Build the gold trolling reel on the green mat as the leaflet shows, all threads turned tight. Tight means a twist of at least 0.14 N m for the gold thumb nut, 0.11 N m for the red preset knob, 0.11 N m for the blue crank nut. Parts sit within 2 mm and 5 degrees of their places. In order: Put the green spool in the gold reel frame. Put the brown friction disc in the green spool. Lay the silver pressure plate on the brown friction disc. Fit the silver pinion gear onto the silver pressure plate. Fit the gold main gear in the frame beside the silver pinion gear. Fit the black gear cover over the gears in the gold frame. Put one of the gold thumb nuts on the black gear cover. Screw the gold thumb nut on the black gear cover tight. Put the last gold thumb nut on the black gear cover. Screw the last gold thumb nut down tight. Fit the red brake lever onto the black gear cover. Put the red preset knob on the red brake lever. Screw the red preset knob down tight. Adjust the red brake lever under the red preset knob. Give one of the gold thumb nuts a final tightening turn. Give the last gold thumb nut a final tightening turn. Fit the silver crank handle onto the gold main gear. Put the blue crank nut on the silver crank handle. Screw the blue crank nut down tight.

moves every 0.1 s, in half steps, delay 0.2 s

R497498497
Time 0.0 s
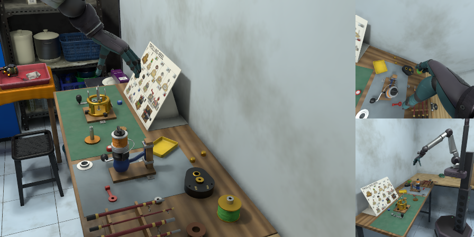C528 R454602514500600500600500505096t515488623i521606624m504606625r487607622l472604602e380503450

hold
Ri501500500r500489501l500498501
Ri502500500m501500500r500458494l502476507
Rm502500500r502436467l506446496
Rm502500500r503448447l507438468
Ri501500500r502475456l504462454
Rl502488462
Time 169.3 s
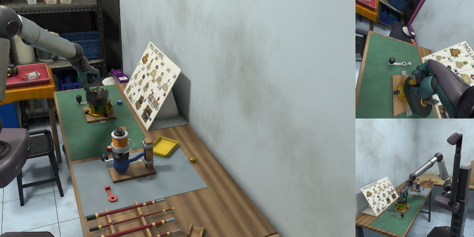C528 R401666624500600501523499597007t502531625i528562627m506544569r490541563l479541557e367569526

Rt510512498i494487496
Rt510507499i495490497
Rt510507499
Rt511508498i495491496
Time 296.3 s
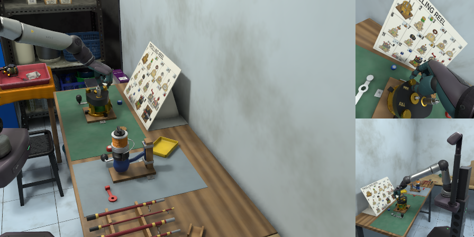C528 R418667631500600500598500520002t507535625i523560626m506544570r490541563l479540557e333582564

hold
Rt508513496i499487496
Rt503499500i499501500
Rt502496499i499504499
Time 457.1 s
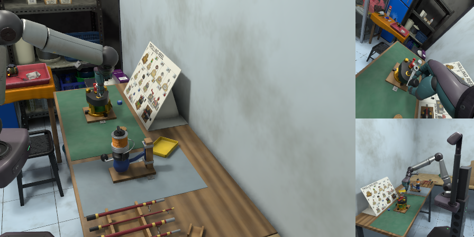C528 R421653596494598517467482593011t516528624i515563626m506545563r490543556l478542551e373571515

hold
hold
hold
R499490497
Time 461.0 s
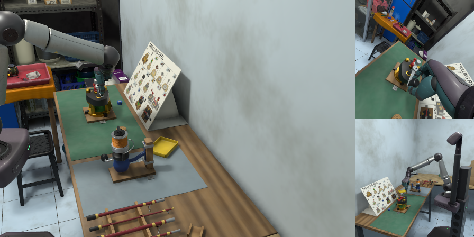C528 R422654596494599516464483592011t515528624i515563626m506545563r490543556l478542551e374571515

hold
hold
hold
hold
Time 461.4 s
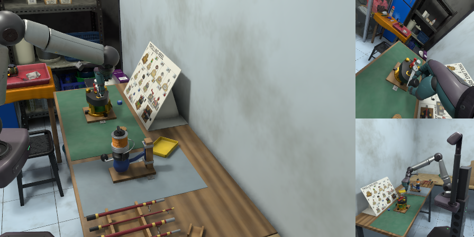C528 R422654596494599516464483592011t515528624i515563626m506545563r490543556l478542551e374571515

hold
R498496499498500499500t503518495
R497494501494500498500
R497492501491500495500
R497494503489500494500
R495494503491500495500
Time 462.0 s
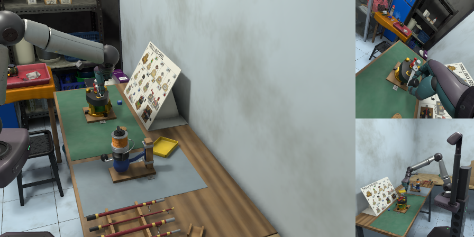C528 R421653596495599513463486592011t515528624i515563626m506545563r490543556l478542551e374571516

R497494501491500495500
R497494501493500496500
R497496501492500498500
R496498501494500498500
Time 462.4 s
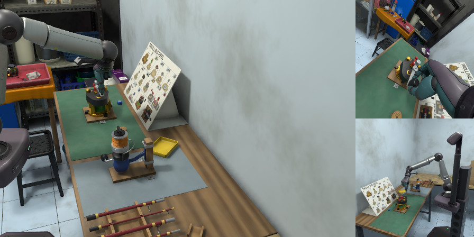C528 R421653597498600507463493593011t515528624i515563626m506545563r490543556l478542551e372570517

R496498499496500499500
hold
hold
R498498499
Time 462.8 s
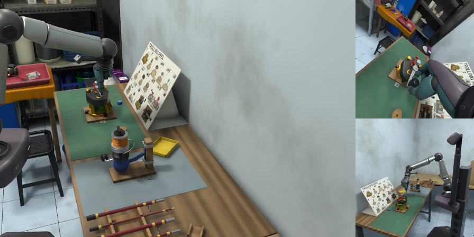C528 R421653597499600504463496593011t515528624i515563626m506545563r490543556l478542551e372570518

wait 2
Rt500509498i501491498
Rt500501500i500500501
Rt500498500i500502500
Rt500496500i500504500
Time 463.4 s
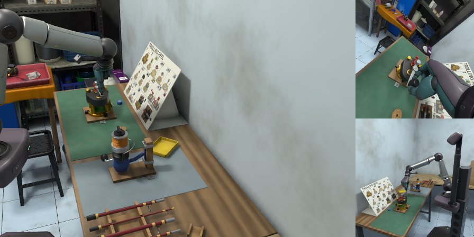C528 R421653597499600504463496593012t515527624i515563626m506545563r490543556l478542551e372570518

Rt500492500i500510499m500500502r500499502l500499501
Rt500492500m500497504r500497503l501497503
Rt500495500i500506499m500499509r500498506l500499504
Rt500499500i500501500m500499507r500499504l500499503
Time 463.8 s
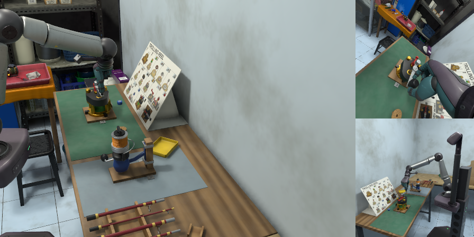C528 R421653597499600504463496593022t515521624i515570626m506545564r490542557l478541551e372570518

Rt500502500m500501506l501499506
Rm500501504r500500502
Rt500502500r500500502
Rr500500502
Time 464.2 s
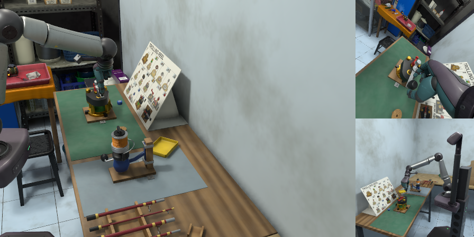C528 R421653597499600504463496593024t515519624i515574626m506543572r490541561l479539557e372570518

Rr500500502
Rr500500502
R499488497r500500502
R499468497
R501444509500502500500
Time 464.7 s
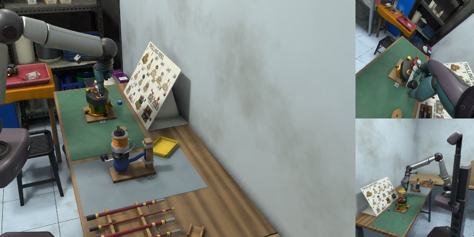C528 R421652597499600504463496593023t515520624i515573626m506544574r490541565l479539559e372570518

R504428528498506499500
R508450561498512499500t500501500i500499500
R515500593498520499500
R519550613498526499500
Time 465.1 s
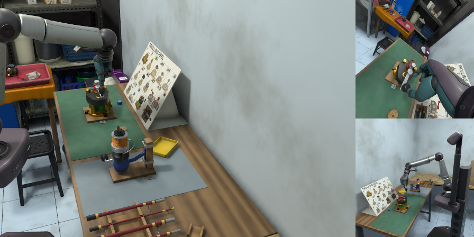C528 R422642602500600503466497594023t515520624i515573626m506544574r490541566l479539559e371570519

R520580622498530499500e550536574
R520590622500532500500e545542583
R519592621501532498500
R519592619501532498500
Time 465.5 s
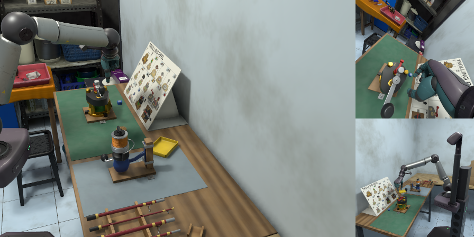C528 R426654623499600501482498598022t515521624i515573626m506544574r490541566l479539559e380576531

R520592617499530497500
R517592606498528499500
R515590586498526499500
R509580557501520498500
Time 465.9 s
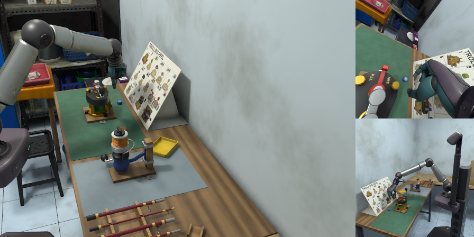C528 R430670644499600500501500600022t515521624i515573626m506544574r490541566l479539559e386587548

R505566531501514498500
R501544511
R500524500
hold
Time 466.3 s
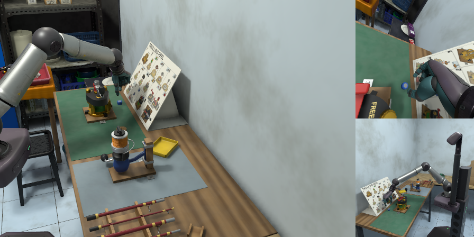C528 R431683652499600500510500599022t515521624i515573626m506544574r490541566l479539559e388594557

R499500497
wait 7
R499516496
R498532493
R498546493
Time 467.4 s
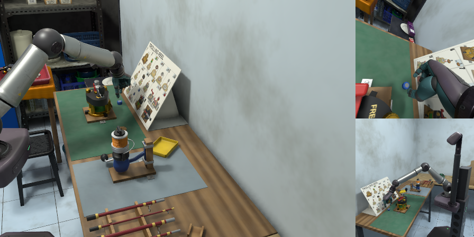C528 R431684652500600500511500599022t515521624i515573626m506544574r490541566l479539559e388594557

R499544496503500499500t500504500i500494500
R499536497
R499526497t500504500i500494500
R499514497500500500500t500504500i500494500
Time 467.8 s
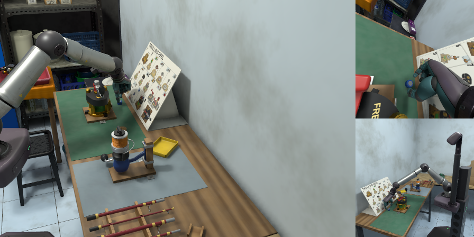C528 R431692651500600500511500599019t515523624i515570626m506544574r490541566l479539559e391597558

Rt500504500i500494500
Rt500504500i501494500
Rt499500500i500498499
Rt500504499i501494498m500500499
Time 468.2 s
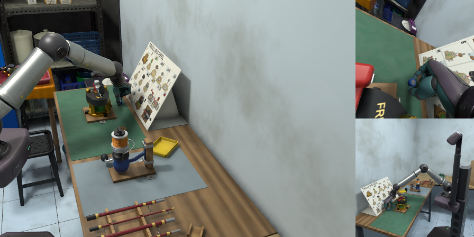C528 R431694651500600500511500599012t515527624i515564626m506544574r490541566l479539559e391598558

Rt501509498i501491497m500500497r500500497l500501498
Rt502513497i502489497l501500497
Rm500500497r500500497l501500497
Ri501489497m500500497r500500497l501500497
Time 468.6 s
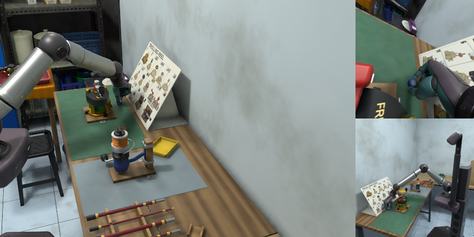C528 R431694651500600500511500599011t515527624i516561625m507544573r490541564l479539558e391598558

Rm500500497r500500497
Rm500500497l500500498
R497494497m500500497r500500497l500500498
R497476497
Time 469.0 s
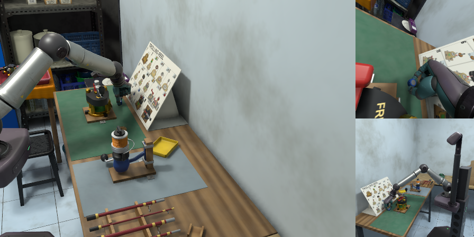C528 R431694651500600500511500599010t515528624i515561625m507544569r490540561l479539555e391598558

R499452497m500500497r500501497l500501498
R498420499
R499396497500502500500m500500497
R495376490500512500500
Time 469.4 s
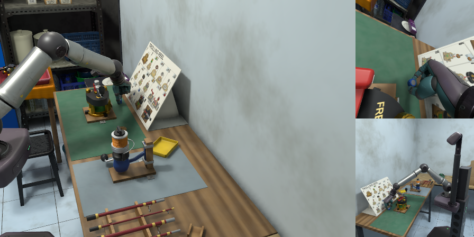C528 R431690651500600500511500599010t515528624i515561625m507544566r490541558l479540553e389595557

R490368478500526500500m500501498r499501499l500501499
R482374459500542500500e404424472
R472386437500556500500
R462408415500564500500
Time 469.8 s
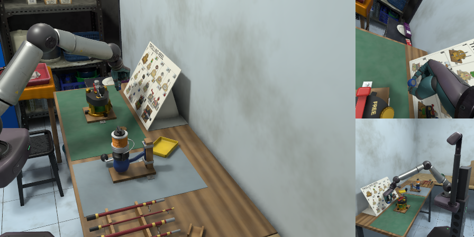C528 R430668649500600501520499598010t515528624i515561626m507545563r490542557l479541552e378584552

R456426398500566500500
R454440387500566500500
R452450384500566500500
R455464389500564500500
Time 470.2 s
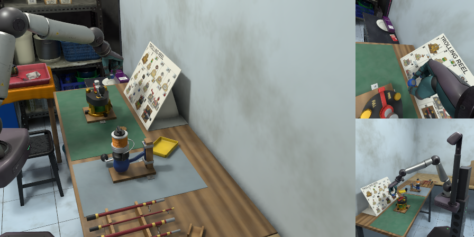C528 R424653634500600501555499583011t515528624i515561625m507545563r490542556l478541551e356571542

R460484401498556499500
R472510430497540501500
R485530462497522501500
R494528486
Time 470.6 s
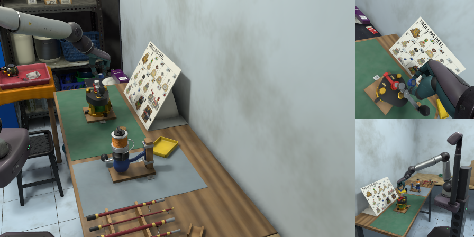C528 R416647616500600502582499557011t515528624i515561626m507545563r490542556l478541551e343566530

R497516497498502499500
hold
R499500497
hold
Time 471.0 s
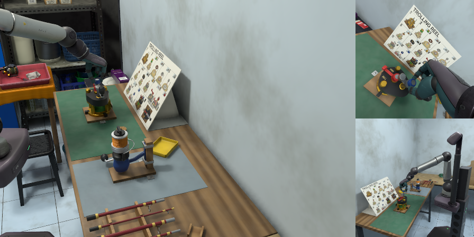C528 R415651613500600501585500552011t515528624i515561626m507545563r490542556l478541551e343566530

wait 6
R500500500
R501500503499500502500
R501504503
R502508501
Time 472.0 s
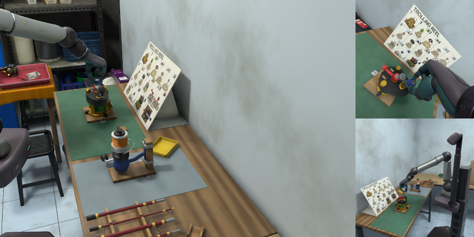C528 R415651613500600500585500552011t515528624i515561626m507545563r490542556l478541551e343566531

R501512498
R499512497
R499512497
R499510497t503512497r500501499l500501500
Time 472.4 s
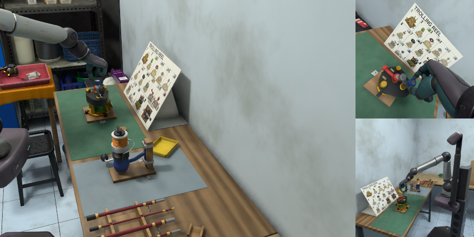C528 R416653614499600500585501552011t515528624i515561626m507545563r490542556l478541551e343567532

hold
hold
Ri502490497
Rt501505499i501495499
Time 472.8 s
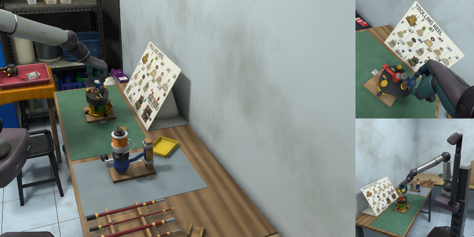C528 R416655613499600500585501552011t516527624i516562626m507545563r490543556l478542551e343567533

Rt500499500i500501500
R498498499t500497500i499502500
Rt500496500i499504500
Rt500492500i500510500m500499503r500498502l500499502
Rt500496500r500499504l500499503
Ri500505500m500499507r500497505l501498506
Rt500501500m500499507r500499506l501499503
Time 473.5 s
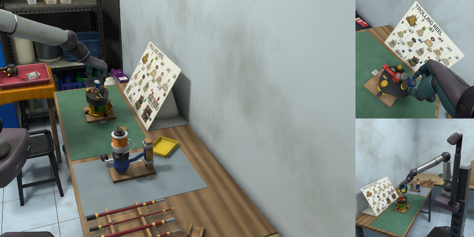C528 R415655614499600500585501552020t515521624i515569626m507545564r490542557l478541552e343567533

R497498497m499499507l500500502
R495498496501500498500r500501503l501499503
Rr500500502
Rm500501501r500500502l501499503
